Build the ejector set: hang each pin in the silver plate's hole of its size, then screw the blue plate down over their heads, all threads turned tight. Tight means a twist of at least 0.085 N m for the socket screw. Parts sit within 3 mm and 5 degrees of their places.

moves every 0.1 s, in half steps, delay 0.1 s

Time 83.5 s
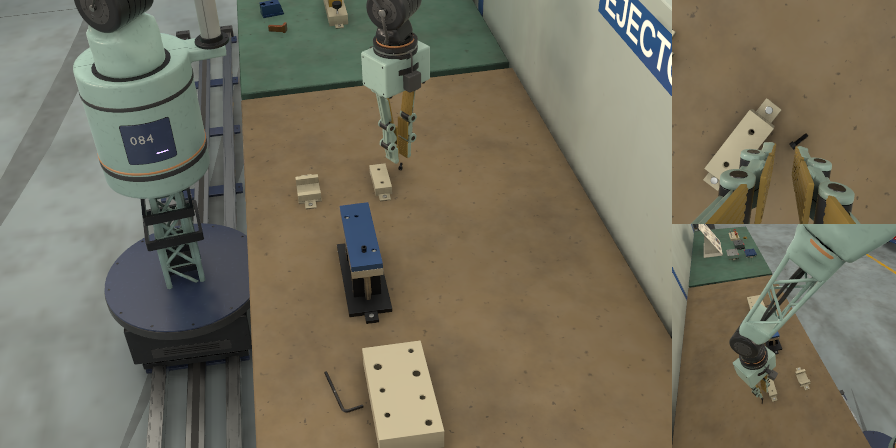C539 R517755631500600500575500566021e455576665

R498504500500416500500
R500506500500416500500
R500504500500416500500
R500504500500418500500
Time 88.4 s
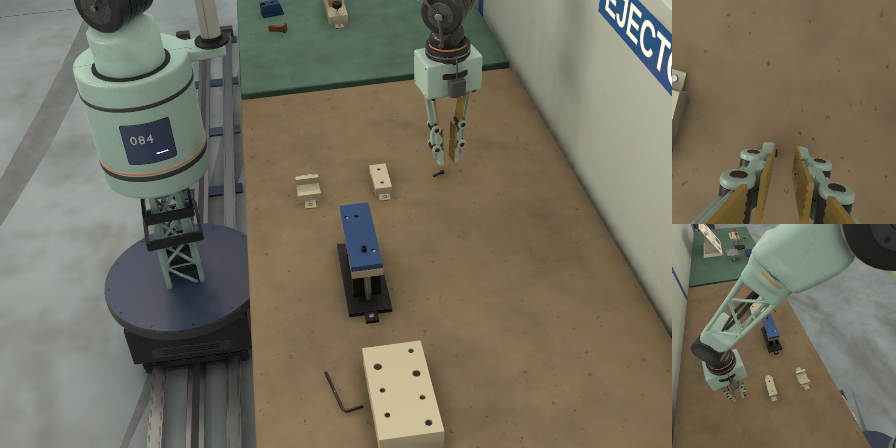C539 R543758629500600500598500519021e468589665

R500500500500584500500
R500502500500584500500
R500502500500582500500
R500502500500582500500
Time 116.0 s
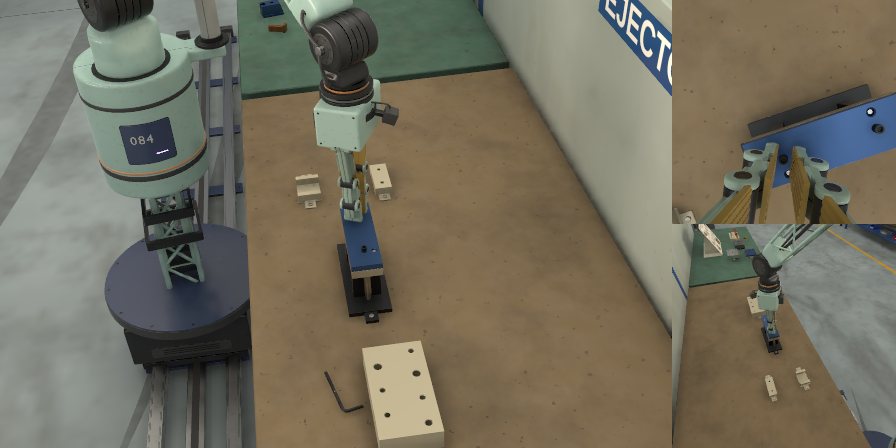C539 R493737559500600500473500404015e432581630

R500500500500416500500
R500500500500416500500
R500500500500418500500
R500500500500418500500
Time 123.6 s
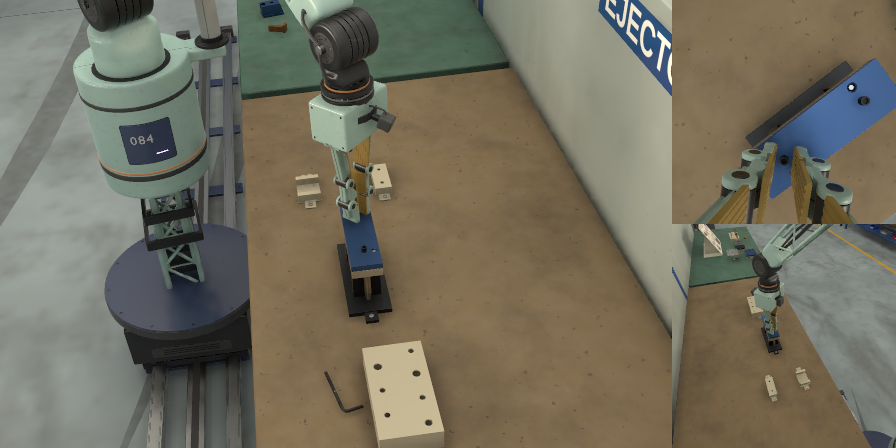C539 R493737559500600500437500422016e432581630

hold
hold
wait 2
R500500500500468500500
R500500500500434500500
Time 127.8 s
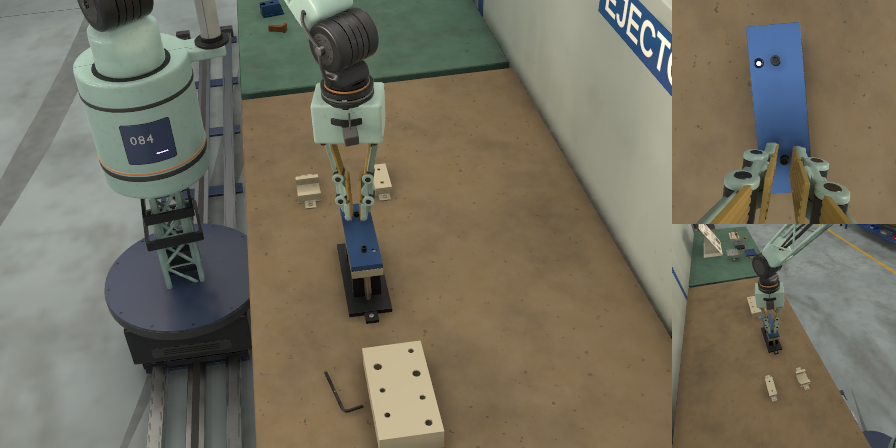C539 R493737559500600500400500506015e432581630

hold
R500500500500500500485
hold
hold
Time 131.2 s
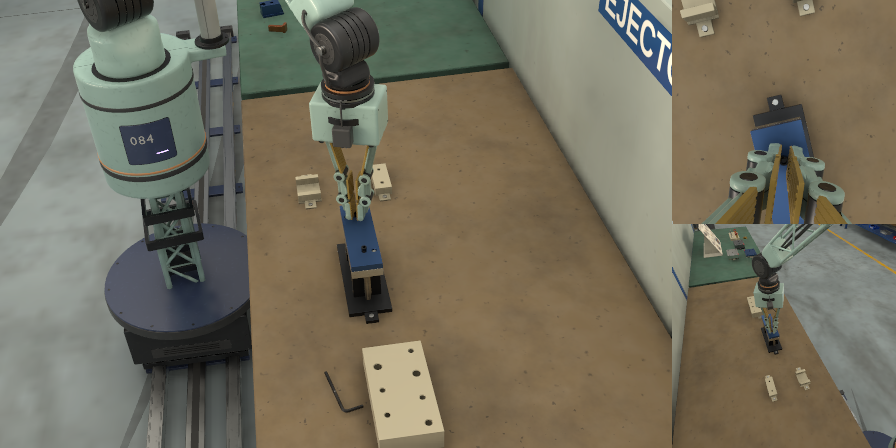C539 R493737559500600500595500467008e432581630

R500498500500580500500
R500498498500578500500
R500498498500578500500
R500498498500580500500
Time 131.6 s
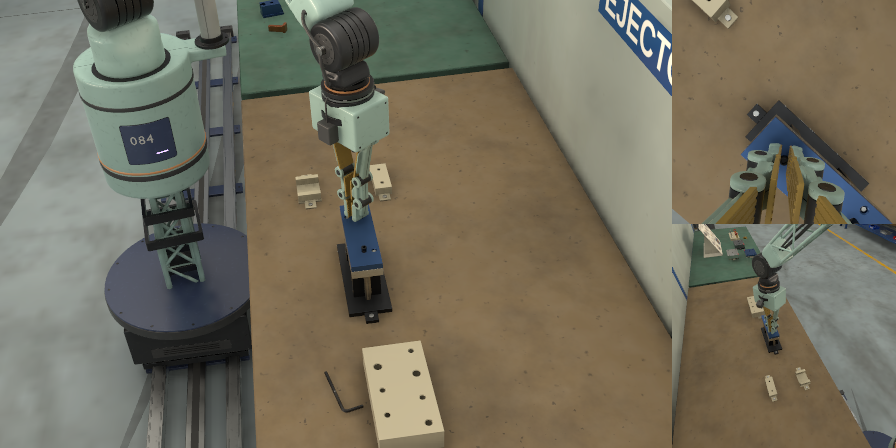C539 R493737559500600500560500420008e432581630

R500498500500580500500
R500498500500580500500
R500498500500578500500
R500498500500578500500
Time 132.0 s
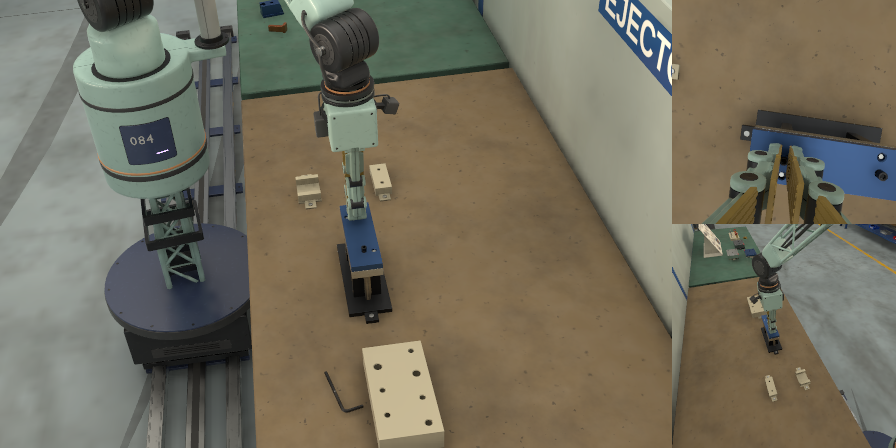C539 R493737559500600500505500400008e432581630

R500498500500580500500
R500498500500580500500
R500498500500574500510
R500498500500546500507
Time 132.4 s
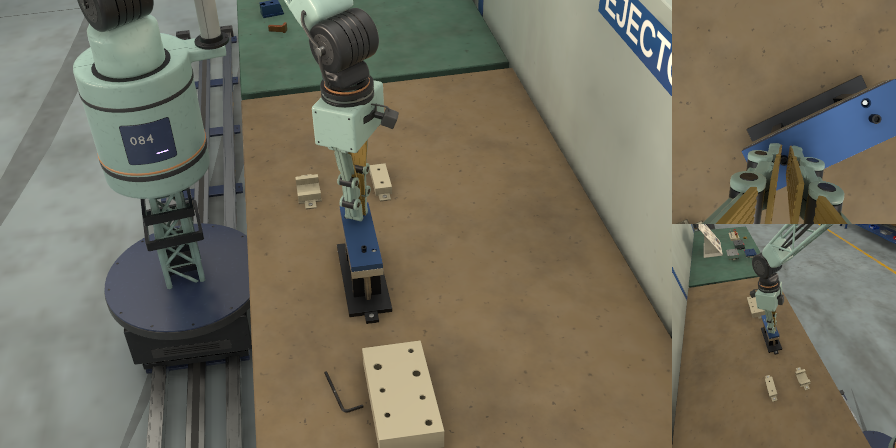C539 R493737559500600500449500414008e432581630

R500498500500516500500
R500502500500502500500
hold
hold
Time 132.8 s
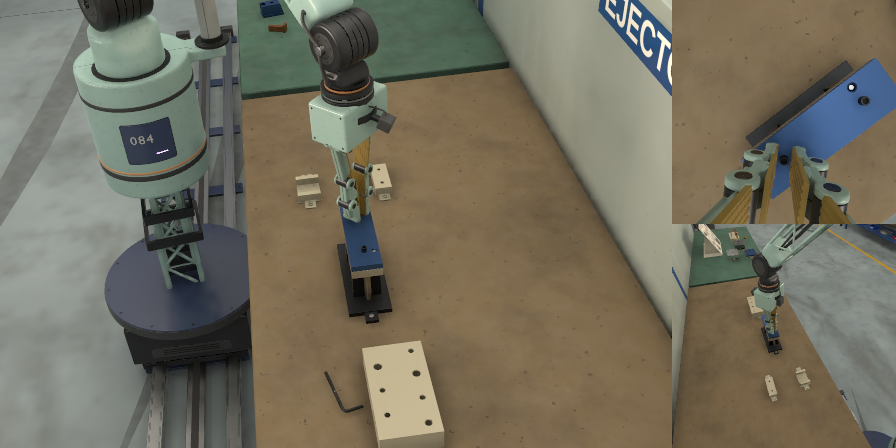C539 R493737559500600500437500422015e432581630

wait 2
R500500500500466500500
R500500500500430500500
R500500500500416500500
R500500500500416500500
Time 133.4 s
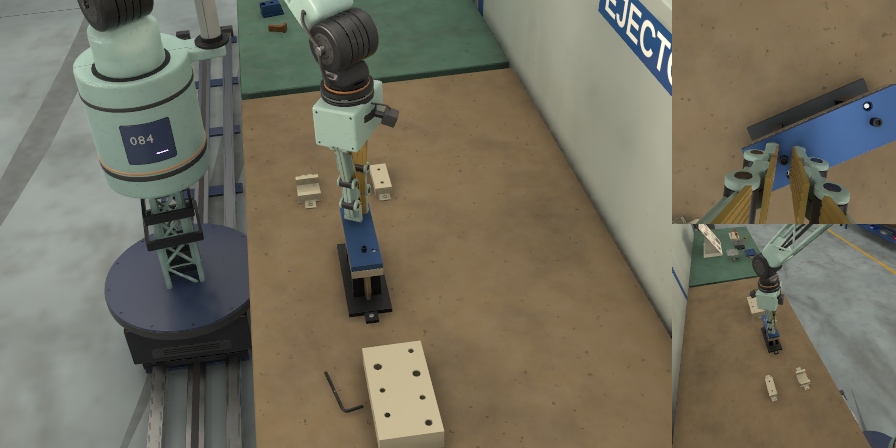C539 R493737559500600500466500406015e432581630

R500500500500416500500
R500500500500416500500
R500500500500416500500
R500500500500416500500
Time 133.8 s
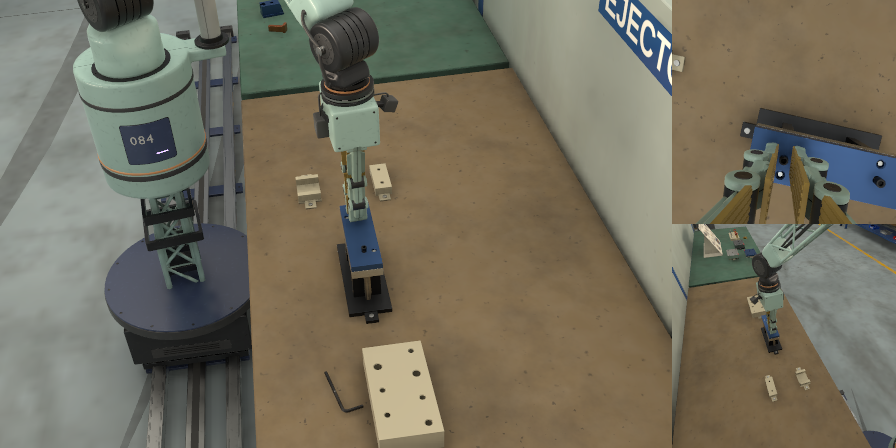C539 R493737559500600500527500404015e432581630

R500500500500416500500
R500500500500416500500
R500500500500416500500
R500500500500418500500
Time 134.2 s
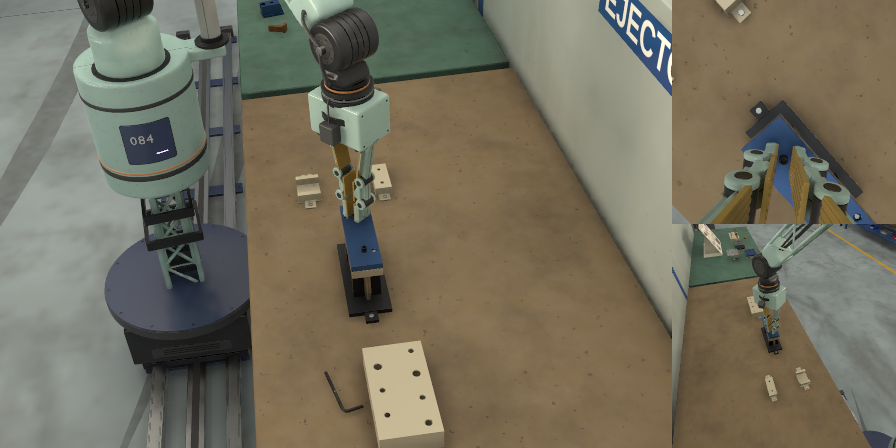C539 R493737559500600500579500438015e432581630

R500500500500418500500
R500500500500416500500
R500500500500416500500
R500500500500416500500
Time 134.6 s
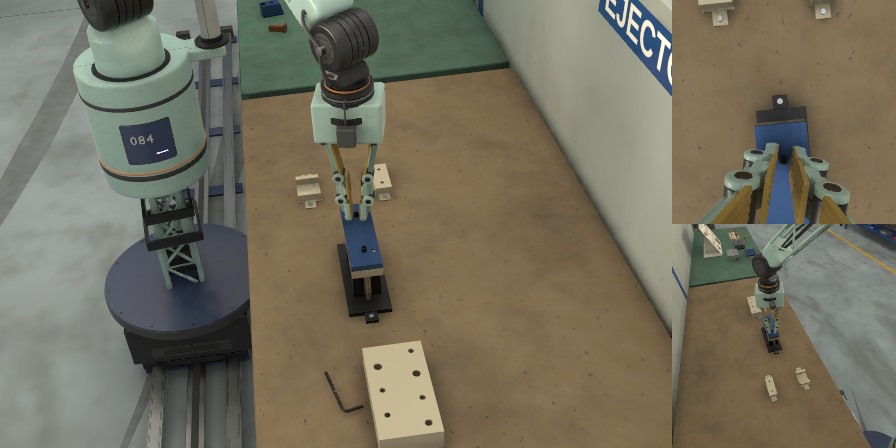C539 R493737559500600500600500495015e432581630

R500500500500416500500
R500500500500418500500
R500500500500416500500
R500500500500416500500
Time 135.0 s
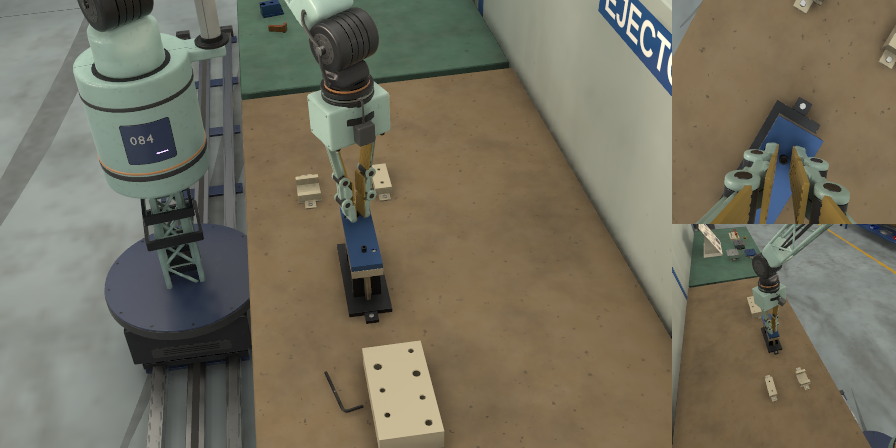C539 R493737559500600500584500555015e432581630

R500500500500416500500
R500500500500418500500
R500500500500418500500
R500500500500416500500
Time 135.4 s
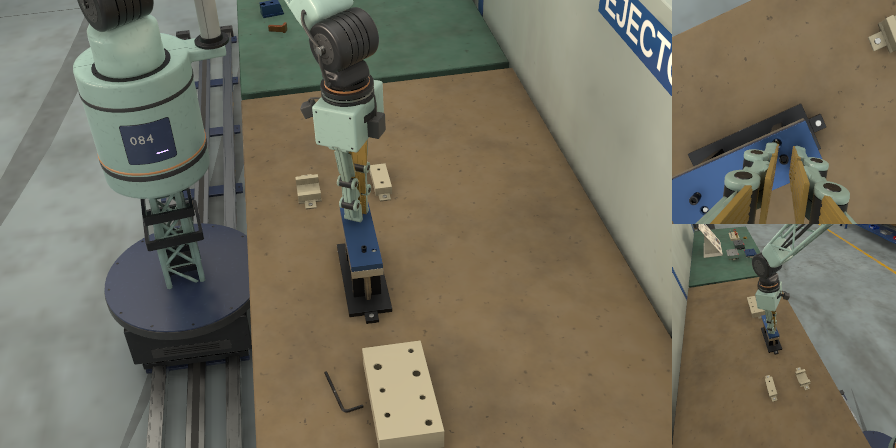C539 R493737559500600500536500593015e432581630

R500500500500416500500
R500500500500416500500
R500500500500416500500
R500500500500418500500
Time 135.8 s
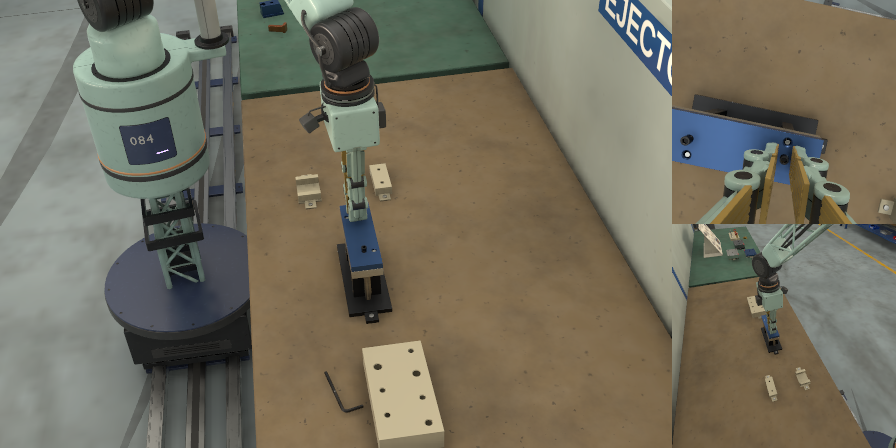C539 R493737559500600500474500597015e432581630

R500500500500416500500
R500500500500416500500
R500500500500416500500
R500500500500416500500
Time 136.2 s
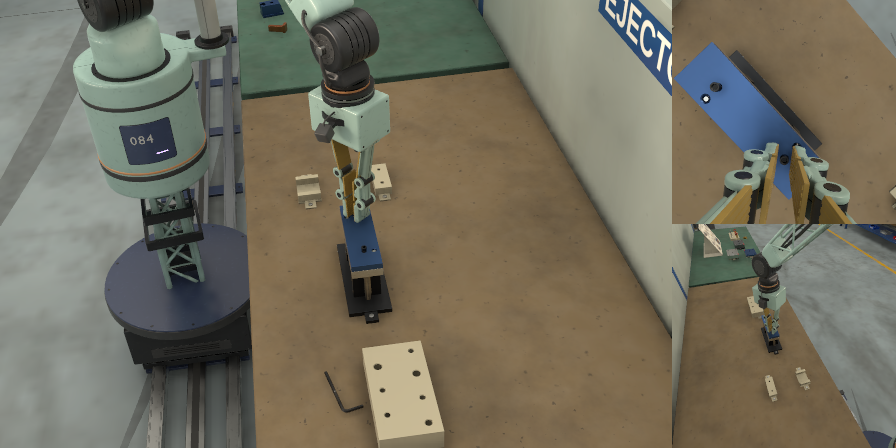C539 R493737559500600500423500563015e433581630

R500500500500418498500
R500500500500424498500
R498500500500452500500
R500500500500482500500
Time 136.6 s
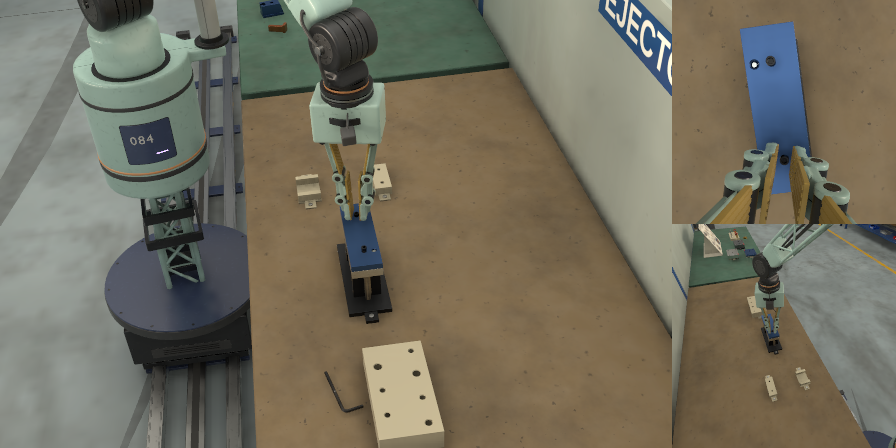C539 R493737559500600500401500511015e432581630

hold
R500500500500500500485
hold
hold
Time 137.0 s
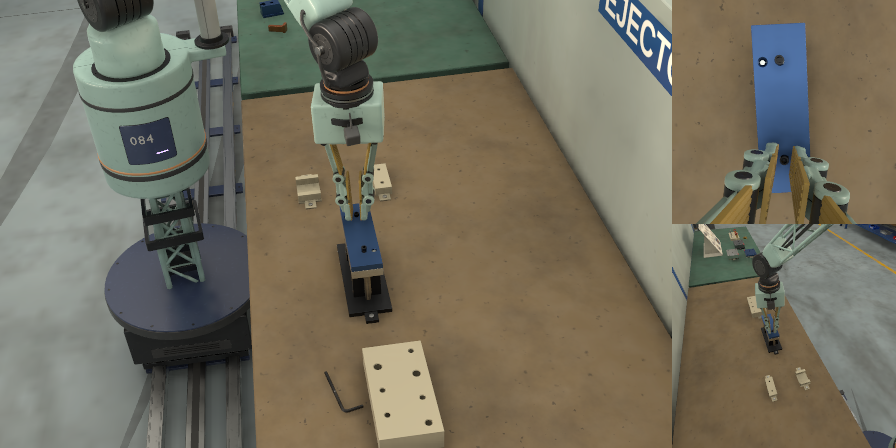C539 R493737559500600500400500507015e432581630

hold
hold
hold
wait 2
R500500500500536500500
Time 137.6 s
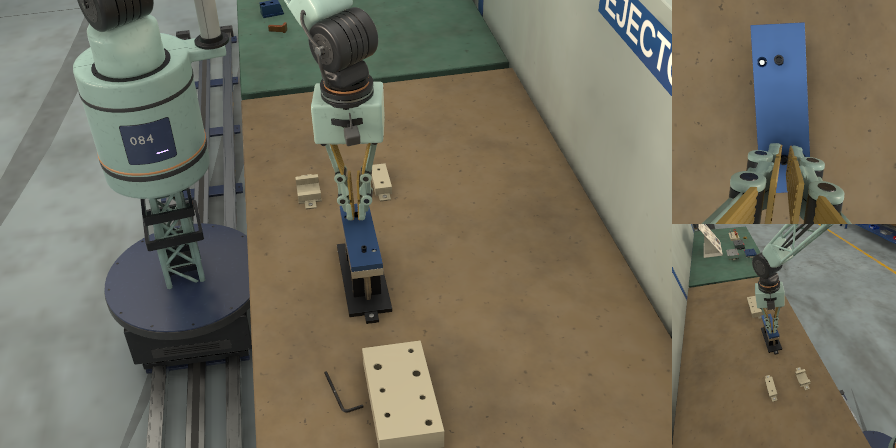C539 R493737559500600500400500507008e432581630

R500500500500570500500
R500500500500584500500
R500500500500584500500
R500500500500584500500
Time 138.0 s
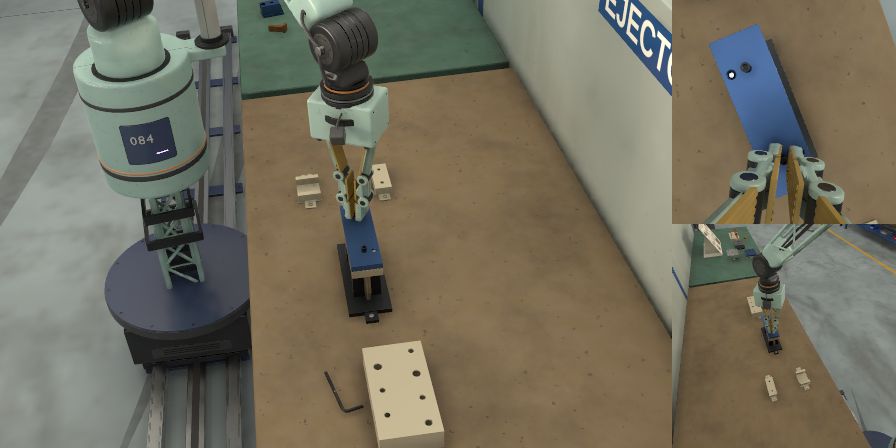C539 R493737559500600500412500547008e432581630

R500500500500582500500
R500500500500584500500
R500500500500584500500
R500500500500584500500
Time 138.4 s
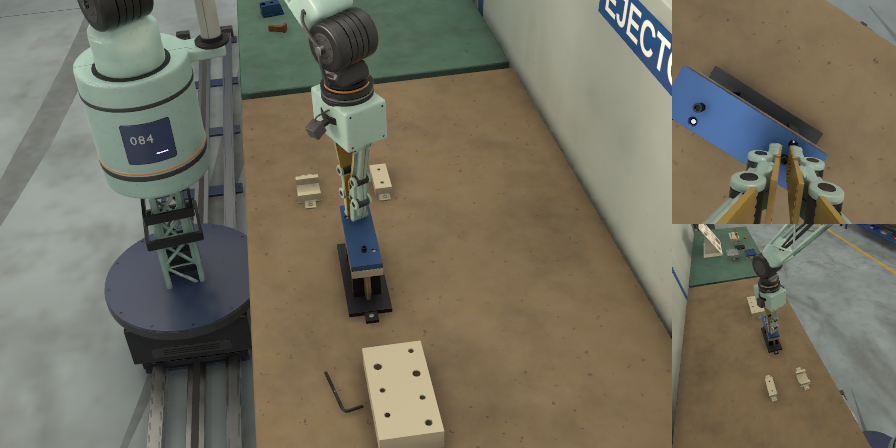C539 R493737559500600500456500590008e432581630

R500500500500584500500
R500500500502584500500
R500500500502582500500
R500500500500584500500
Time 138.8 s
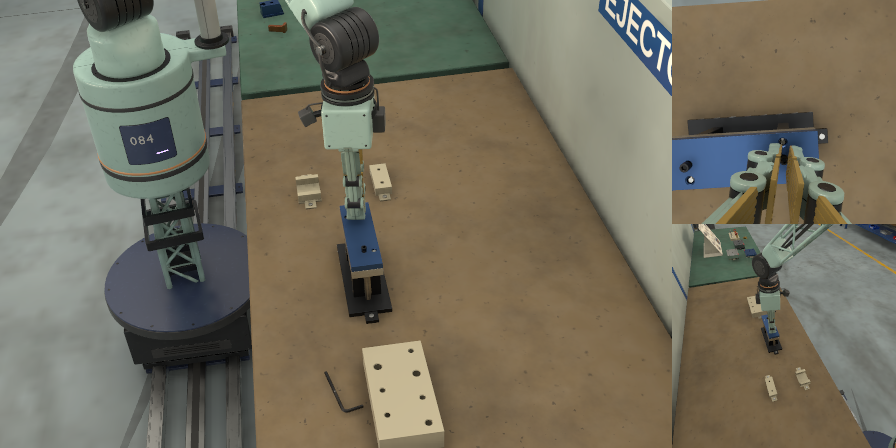C539 R493737559500600500517500599008e432581630

R500500500498584500500
R500500500500584500500
R500500500502584500500
R500500500502584500500
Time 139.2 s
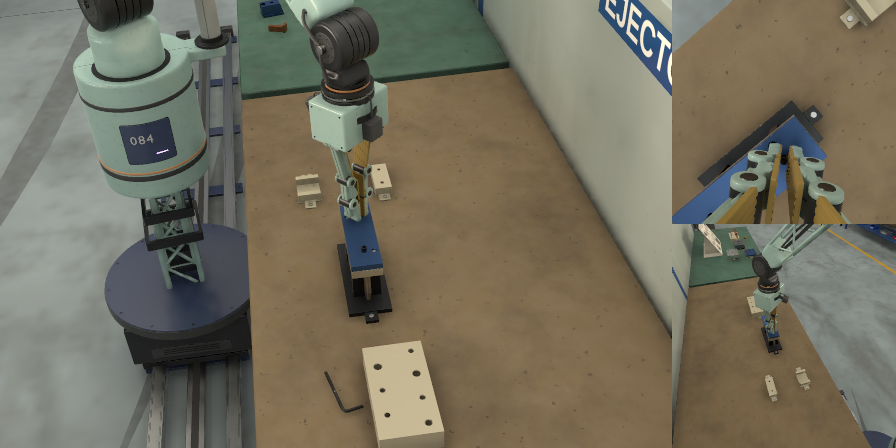C539 R493737559500600500571501570008e433581630

R500500500498584500500
R500500500498582500500
R500500500500582500500
R500500500502584498500
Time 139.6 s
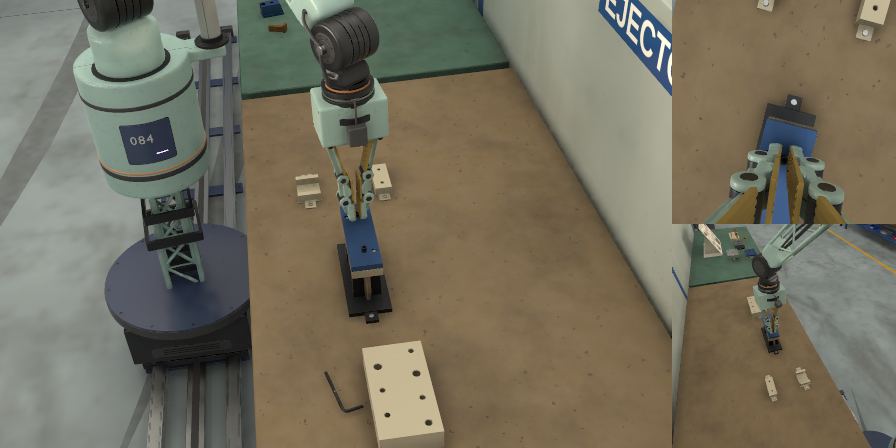C539 R493737559499600499599501515008e433581630

R500500500500584498500
R500500500500584500500
R500500500500584500500
R500500500502584500500
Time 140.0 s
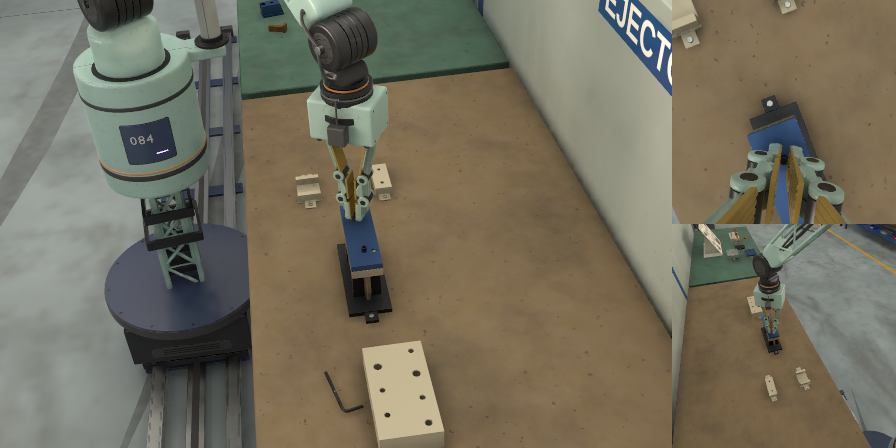C539 R493737559500600499589500455008e432581630

R500500500500584500500
R500500500500584500500
R500500500500584500500
R500500500500584498500
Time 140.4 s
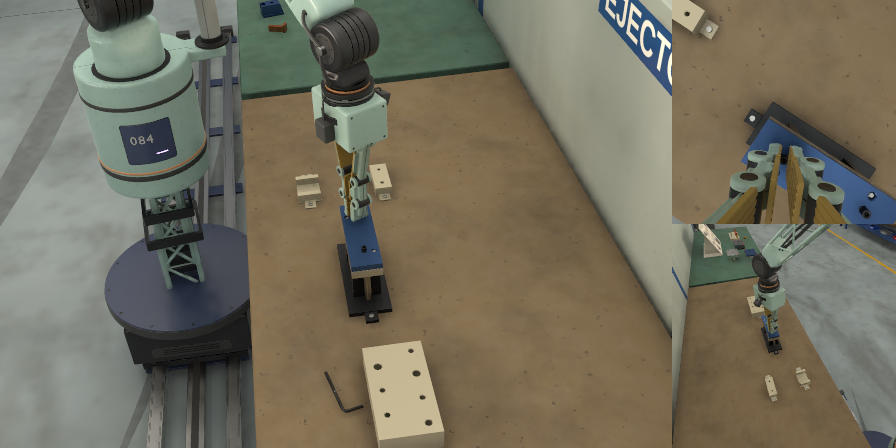C539 R493737559499600500546500411008e433581630

R500500500500580500510
R500500500500550500508
R502500500500518500500
hold
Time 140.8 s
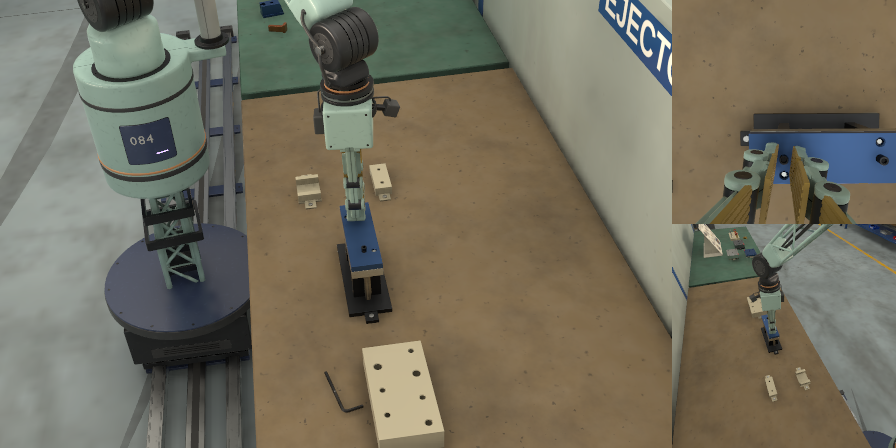C539 R493737559500600500495500400019e432581630

R500500500
hold
hold
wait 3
R500492500500496500500
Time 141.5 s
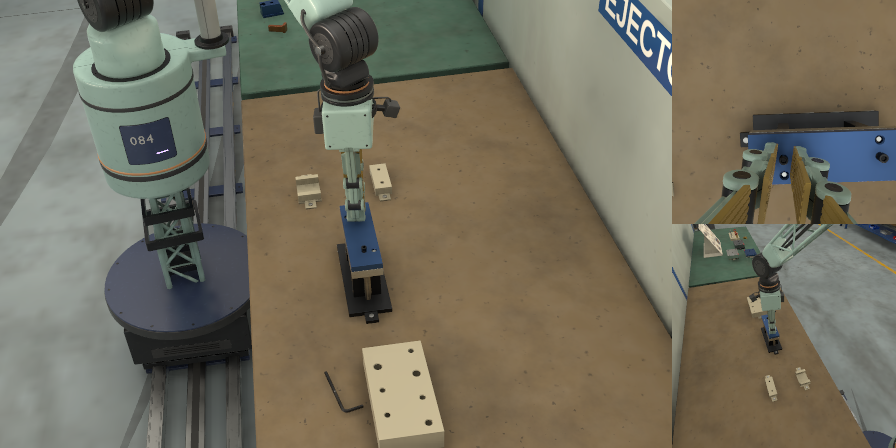C539 R493737559500600500494500400017e432581630

R499484496500490500500
R502478487500482500500
R503478473500476500500
R505486454500470500500
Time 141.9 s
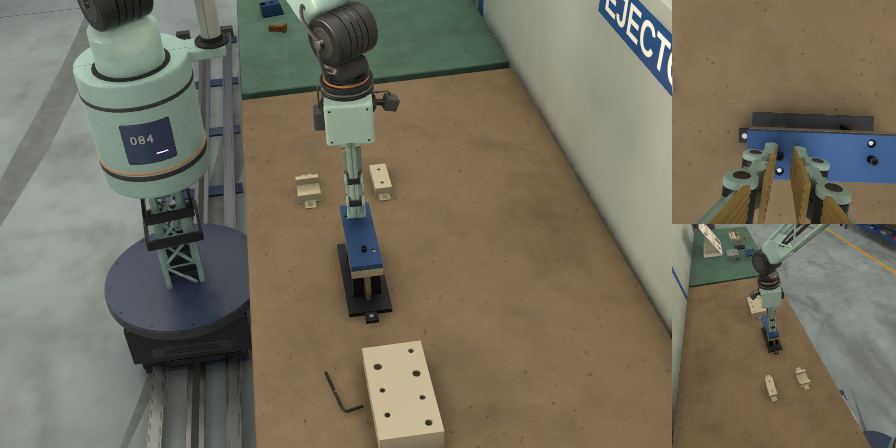C539 R493734557500600500504500400017e432580630

R506494438500466500500
R508502429500464500500
R510502429500464500500
R509502433498464500500
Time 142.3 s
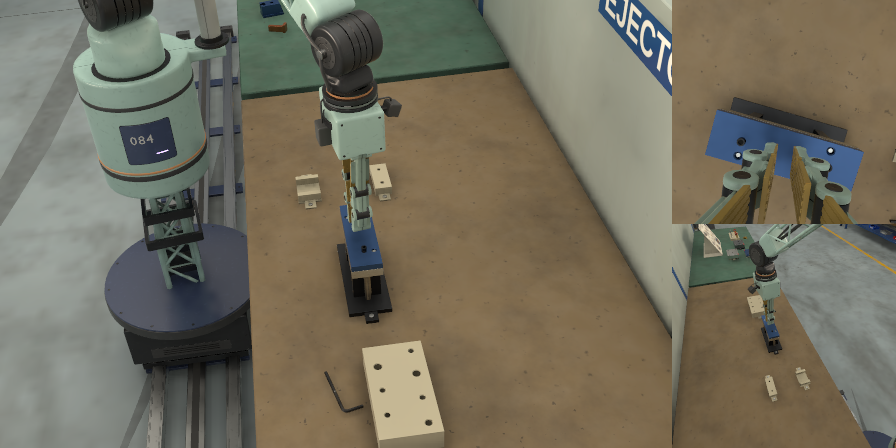C539 R495732544500600501529501404017e432586624

R506508440498468498500
R504514460498474498500
R502522479498480498500
R503522493498488498500
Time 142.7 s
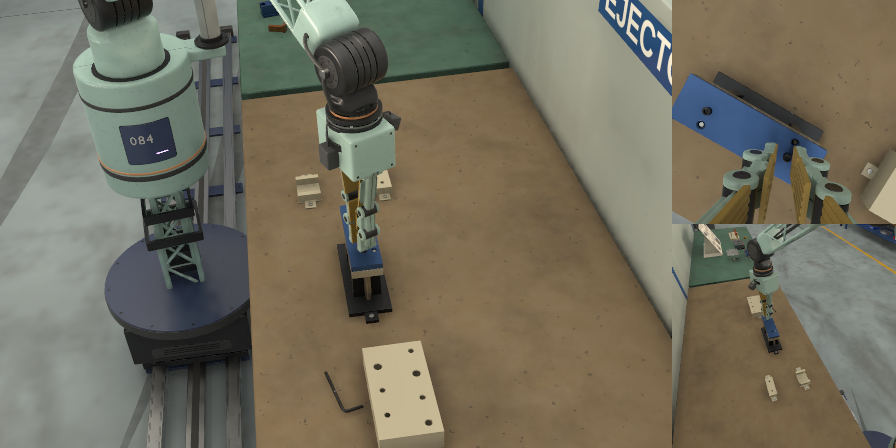C539 R496734533500600501549501413017e433594616

R500514498498490498500
R500508498498466498500
R500502500498438500500
R500500500498424500500
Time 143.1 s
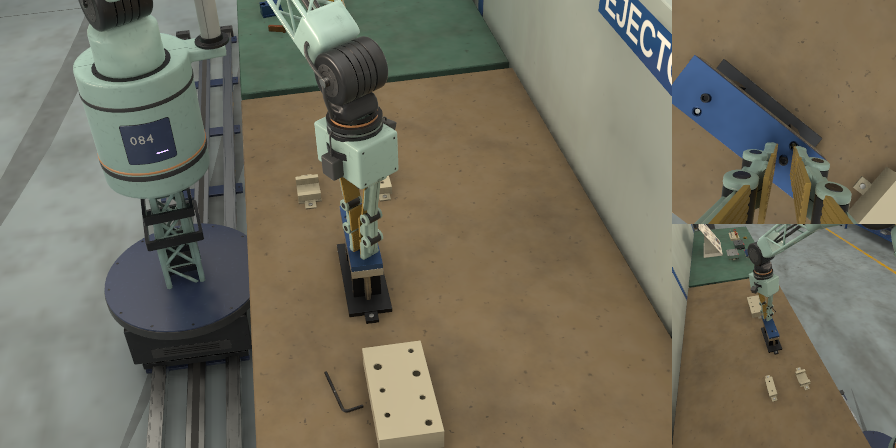C539 R496737533500600500566500425017e434596615

R500500500500420500500
R498500500500420500500
R500500500500422500500
R500500502500422500500
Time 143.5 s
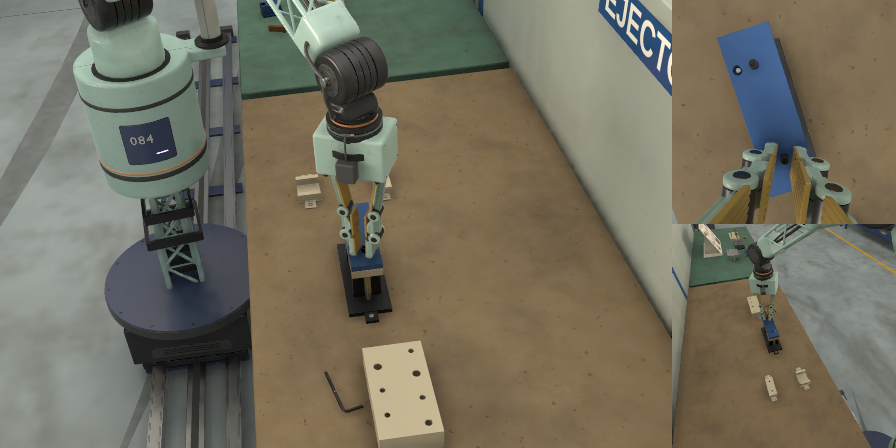C539 R496737533500600500597500474017e434596615

R500500500500422500500
R500500500500420500500
R500500500500420500500
R500500500500420500500
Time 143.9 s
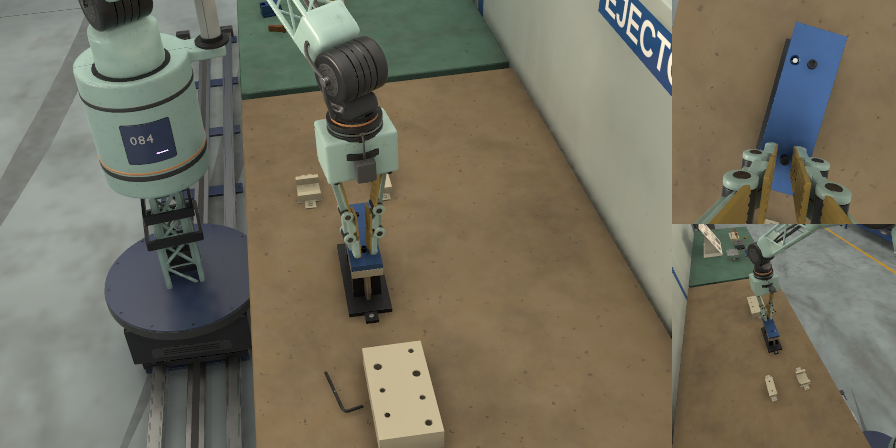C539 R496737533500600500595500532017e434595615

R500500500500422500500
R500500500500422500500
R500500500500420500500
R500500500498420500500
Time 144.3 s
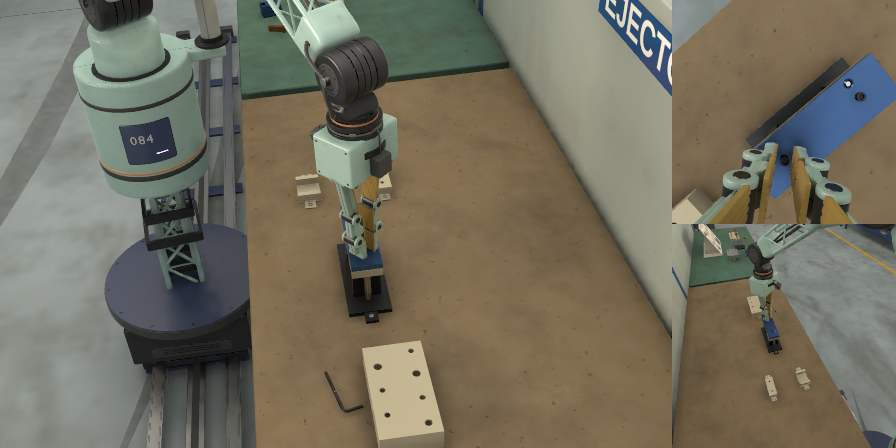C539 R496737533500600500561500579017e434596615

R500500500498422500500
R500500500500422500500
R500500500500420500500
R500500500500420500500
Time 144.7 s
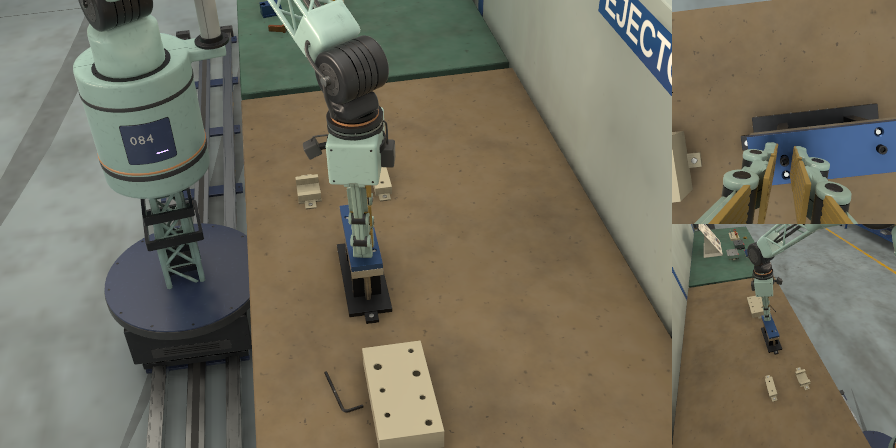C539 R496737533500600500506500600017e434595616

R500500500500422500500
R500500500500422500500
R500500500500420500500
R500500500500420500500
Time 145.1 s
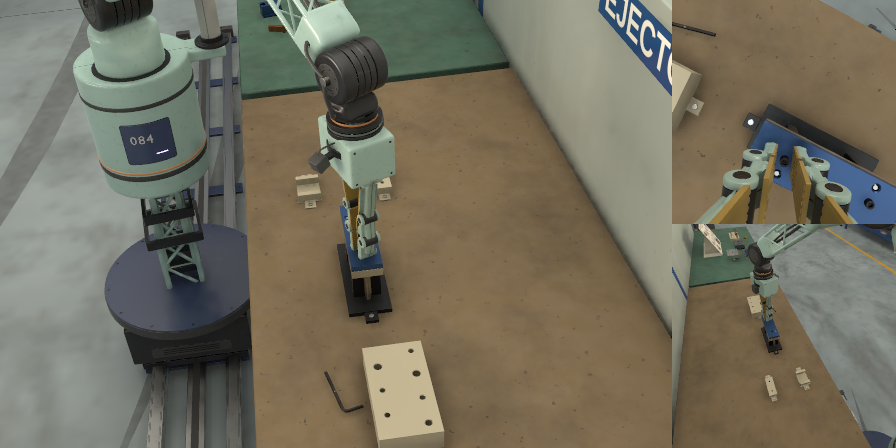C539 R496737533500600500449500586017e434595615

R500500500500422500500
R500500500500422500500
R500500500500426500500
R500500500500454500500
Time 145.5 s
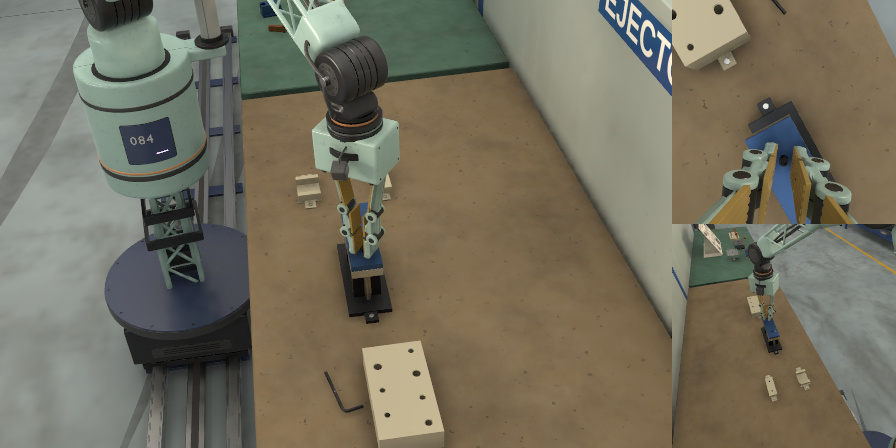C539 R496737533500600500410500544017e434595615

R500500500500484500500
hold
hold
R500500500500500500483
hold
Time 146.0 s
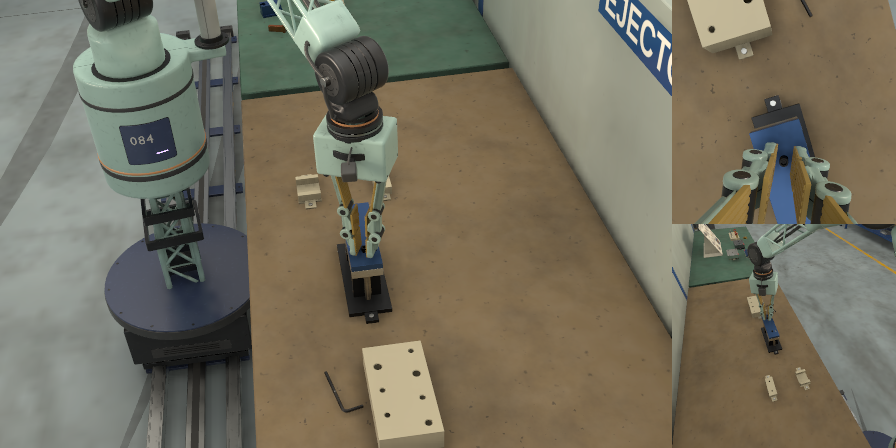C539 R496737533500600500405500531017e434595615

hold
hold
hold
hold
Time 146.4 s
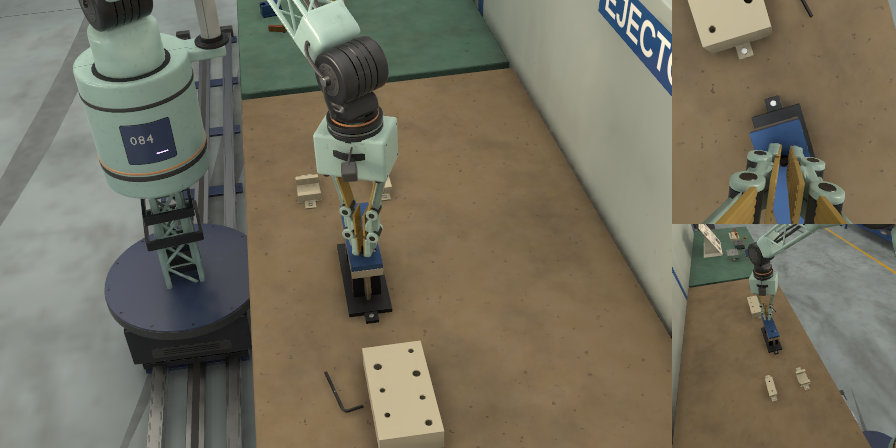C539 R496737533500600500405500531008e434595615

R500500500500506500500
R500500500500534500500
R500500500500564500500
R500500500500578500500
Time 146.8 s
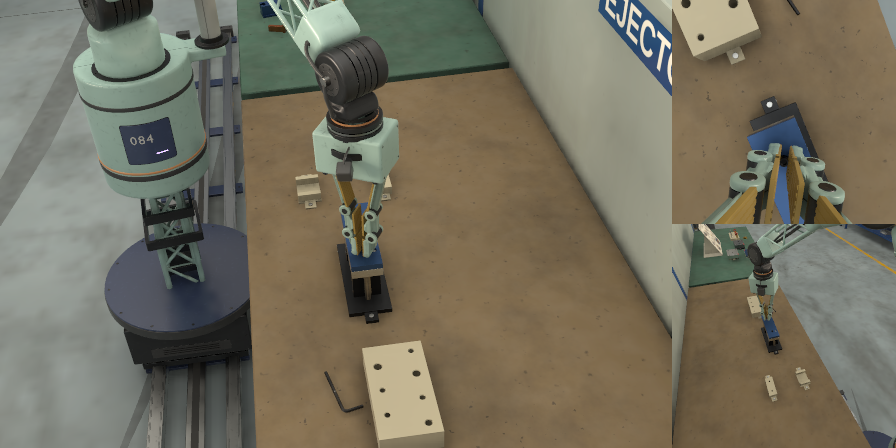C539 R496737533500600500412500547008e434595615

R500500500500580500500
R500500500500582500500
R500500500500582500500
R500500500500580500500
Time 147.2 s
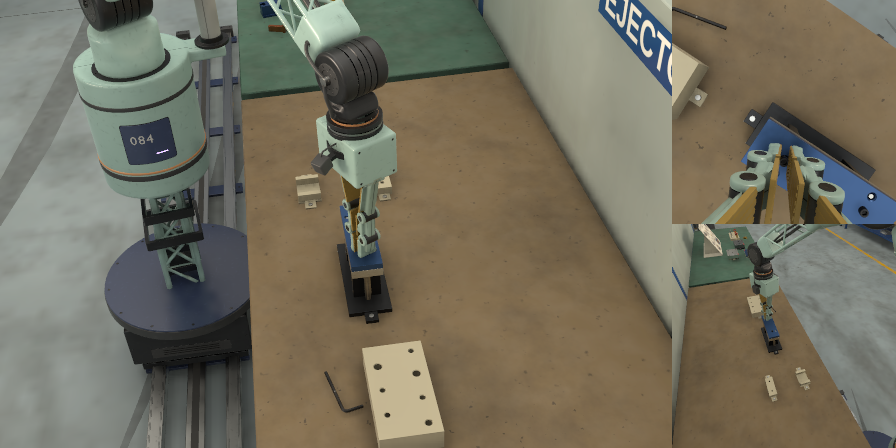C539 R496737533500600500454500589008e434595616

R500500500500580500500
R502500500500580500500
R502500498500580500500
R502500498500580500500
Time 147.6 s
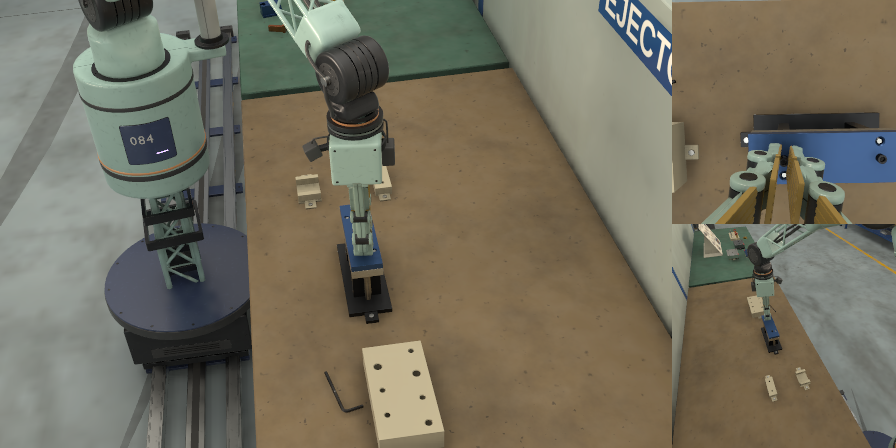C539 R496737533500600500512500599008e434595616

R500500498500582498500
R500500498500582498500
R502500498500580500500
R502500498500580500500
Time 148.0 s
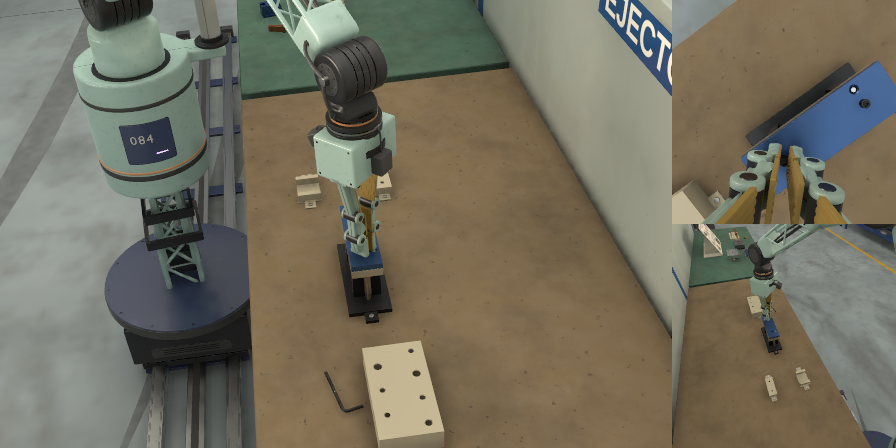C539 R496737533500600500566500575008e434595616

R502500498500580500500
R500500498500582498500
R500500498500582500500
R500500498498580500500
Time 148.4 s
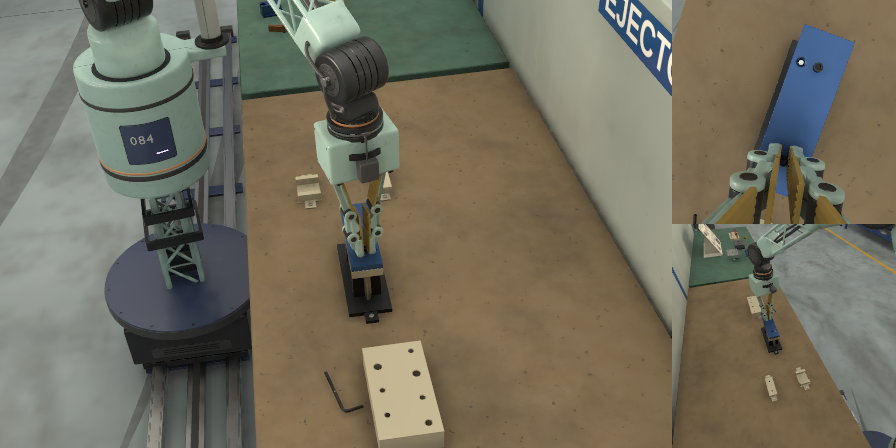C539 R496737533500600500597500524008e434596615

R500500498500580500500
R500500498500580500500
R499500496500580500500
R500498498498582500500
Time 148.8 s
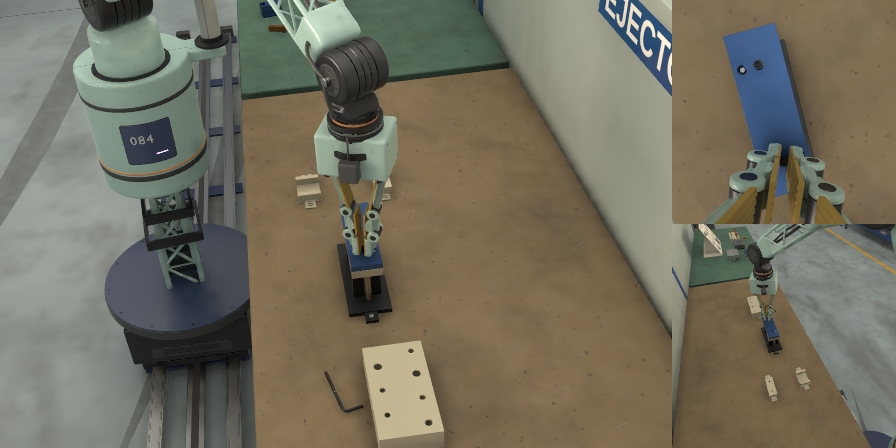C539 R496737533500600501594500465008e434596615

R500498498498582500500
R500498498500580500500
R498498498500580500500
R498498498500580500500
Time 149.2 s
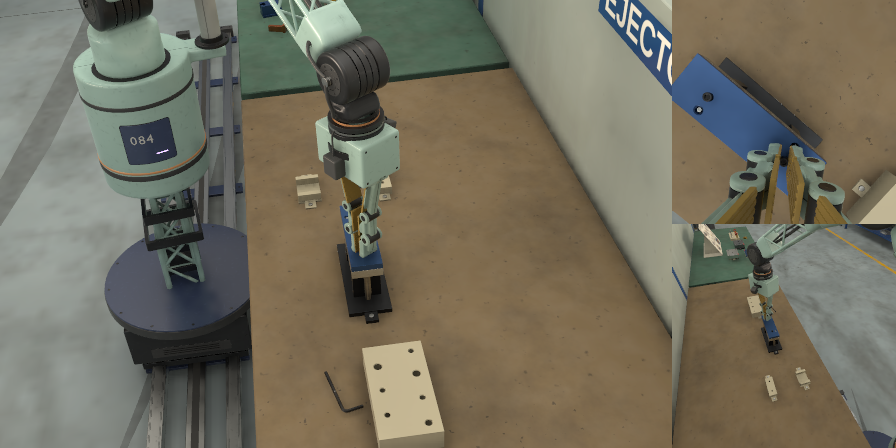C539 R496737533500600500557500418008e434596615

R498498498500582500500
R498498498500580500500
R498498498498580500500
R498498498500580500500
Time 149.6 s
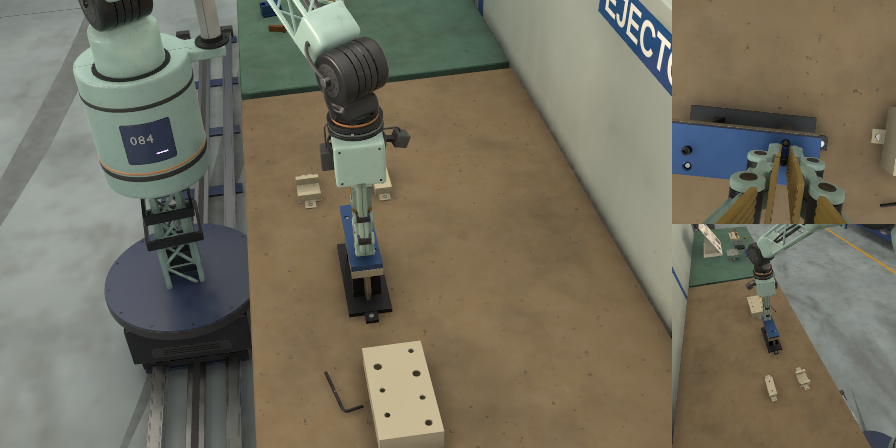C539 R496737533500600500501500400008e434596615

R498498498500582500500
R498498498500582500500
R498498498500574500510
R498498498500546500507
